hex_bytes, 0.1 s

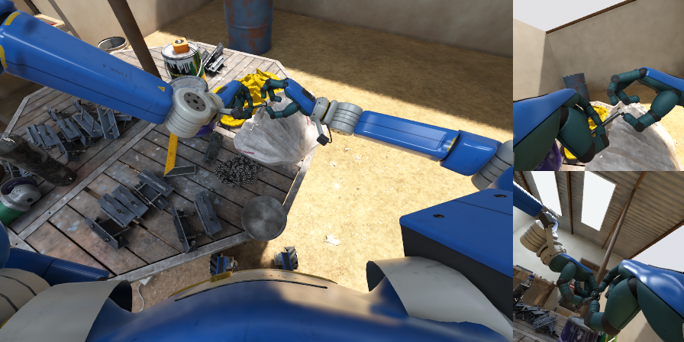R 17 335 429, -89 43 16, -36 -87 34, 11, tips 18 28 106, 17 65 108, 7 43 74. L -14 357 433, 56 78 27, 1 32 -95, 0, tips 18 -38 107, 19 -53 109, 7 -45 62. Camera 636, 0 85 53, 100 0 0

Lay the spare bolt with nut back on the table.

7FF7F7804800800800F1280183F80080E7C2800800800800800800800800800800FFF800800800800800800800800800
